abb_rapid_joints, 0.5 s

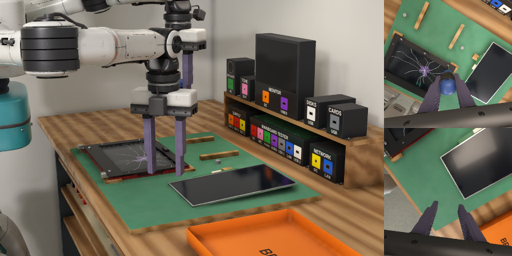R joints 104 71 -106 116 -87 85 -11, 395 -331 98, 0 0 -100, 82 -57 0, 50. L joints 106 -9 -96 54 -72 92 106, 496 -87 195, 0 0 -100, 69 -73 0, 31. Torso joints 333. Base. Camera 112 -1463 489, 28 93 -25, 96 -29 -2
T_ROB_R: MoveAbsJ [103.9,70.8,-106.3,116.3,-87.2,85.0,-10.7], vmax, fine, tool0;
T_ROB_R: g_MoveTo 50.3;
T_ROB_L: MoveAbsJ [105.8,-9.4,-96.4,54.0,-72.2,92.1,106.3], vmax, fine, tool0;
T_ROB_L: g_MoveTo 31.0;
Set_torso [332.9];
Set_base [0.0,0.0,0.0];

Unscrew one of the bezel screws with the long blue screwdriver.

T_ROB_L: MoveAbsJ [103.7,-8.9,-92.5,54.5,-76.4,94.1,41.7], vmax, fine, tool0;
T_ROB_L: g_MoveTo 0.4;
